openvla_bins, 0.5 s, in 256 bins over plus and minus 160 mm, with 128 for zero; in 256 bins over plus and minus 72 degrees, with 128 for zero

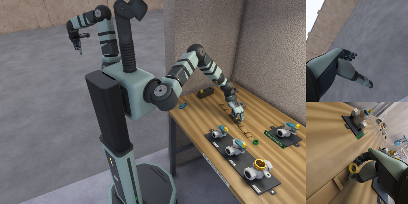R 489 96 1169, 8 81 58, 46 49 -74, 31, tips 13 17 104, 20 60 105, 5 61 105, -8 34 56. L -515 -361 1408, 5 80 60, 41 53 -74, 81, tips 13 10 103, 18 -89 104, 3 -89 105, -11 -90 102. Base. Camera 810, -7 -81 -58

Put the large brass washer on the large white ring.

127 117 120 128 128 128 45 127 129 128 128 126 128 128 126 128 128 128 125 128 128 128 128 128 128 255 128 128 128 128 128 128 128 128 128 128 128 128 128 128 128
